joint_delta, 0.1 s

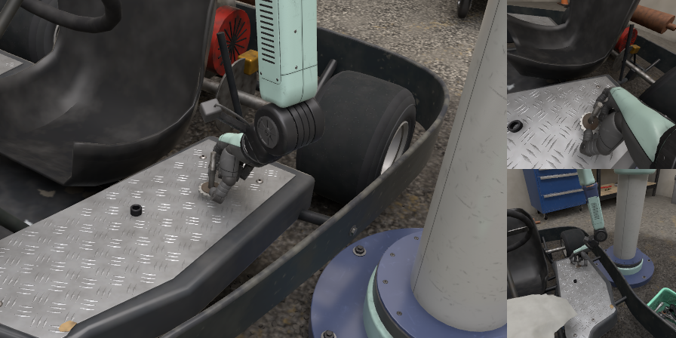R joints 44 117 9 71 30 -51 41, 329 -281 243, 45 -6 -89, -33 -94 -11, 27, tips 16 18 106, 17 75 107, 7 43 72, -10 40 63, -22 39 57. Camera 621 459 926, -35 -70 -63, -91 42 3

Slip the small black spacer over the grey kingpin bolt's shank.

R499499501502501499500499t500500500i500500500m500500502r500500503l500500502
